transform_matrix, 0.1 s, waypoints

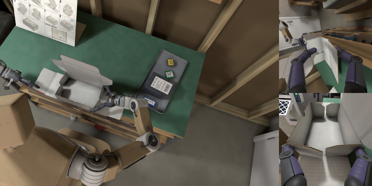R 398 -98 46, 0 88 -47, 100 -1 0, 126, tips 0 -86 137, 0 81 140. L 328 243 58, -1 -85 -52, 8 52 -85, 50, tips 0 34 146, 0 -33 147. Base. Camera 39 -371 1230, 37 3 -93, 32 -94 9
right matrix: 0.005 1.000 0.004 0.398 0.470 -0.006 0.883 -0.098 0.883 -0.003 -0.470 0.046; gripper: 0.126; thumb: 0.000 -0.086 0.137; index: 0.000 0.081 0.140
left matrix: -0.996 0.085 -0.006 0.328 0.049 0.521 -0.852 0.243 -0.069 -0.849 -0.523 0.058; gripper: 0.050; thumb: 0.000 0.034 0.146; index: 0.000 -0.033 0.147
base: 0.000 0.000 0.000

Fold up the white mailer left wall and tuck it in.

right matrix: 0.004 1.000 0.001 0.397 0.473 -0.003 0.881 -0.098 0.881 -0.002 -0.473 0.043; thumb: 0.000 -0.072 0.144; index: 0.000 0.060 0.148
left matrix: -0.848 0.531 -0.005 0.322 0.258 0.404 -0.878 0.236 -0.464 -0.745 -0.479 0.095; gripper: 0.049; thumb: 0.000 0.032 0.147; index: 0.000 -0.033 0.146
base: 0.000 0.001 0.001
